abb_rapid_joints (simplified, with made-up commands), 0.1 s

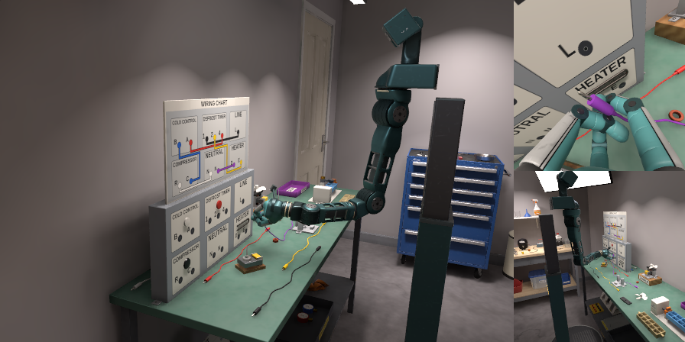R joints -44 3 88 81 36 67, 541 206 981, 86 -20 -47, -51 -47 -72, 13, tips 0 30 106, 1 0 145, 12 -7 130. Torso joints 775. Base. Camera -61 1586 1504, 38 -90 -21, -92 -40 3
MoveAbsJ [-44.0,3.0,87.7,80.8,35.7,66.7], v10, fine, tool0;
g_MoveTo 13.3;
Set_thumb [0.0,29.8,105.7];
Set_index [0.7,0.4,145.4];
Set_middle [12.3,-7.1,129.9];
Set_torso [775.1];
Set_base [0.0,0.0,0.0];

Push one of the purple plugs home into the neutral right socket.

MoveAbsJ [-44.1,3.0,87.6,77.7,34.0,64.5], v150, fine, tool0;
g_MoveTo 16.8;
Set_thumb [0.0,29.1,106.4];
Set_index [-4.2,-2.1,142.2];
Set_middle [13.8,-7.5,129.1];
